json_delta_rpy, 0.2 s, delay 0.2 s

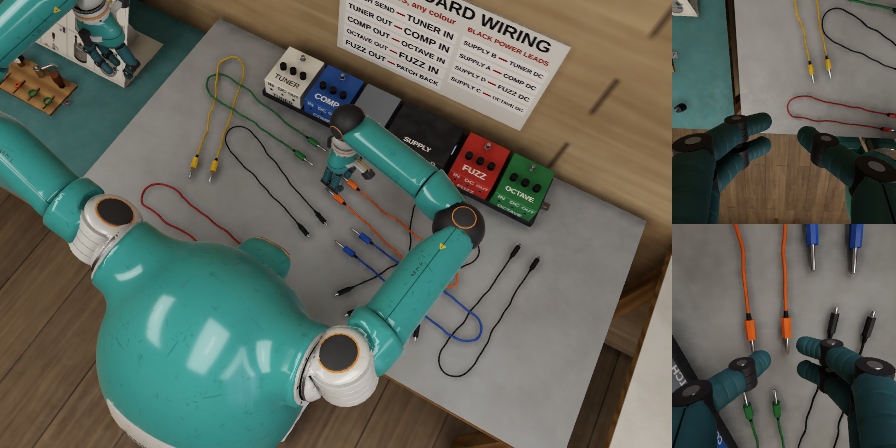R 461 -14 932, 1 0 -100, -98 21 -1, 21, tips 0 -20 145, 12 19 146, -12 19 146. L 327 434 1182, 0 1 -100, 0 -100 -1, 22, tips 0 20 146, 12 -18 146, -12 -18 146. Base. Camera -112 -269 2087, 37 17 -91, 49 -87 4

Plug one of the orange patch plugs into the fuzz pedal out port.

{"right": {"position": {"x": -1.5, "y": -1.5, "z": -14.4}}}
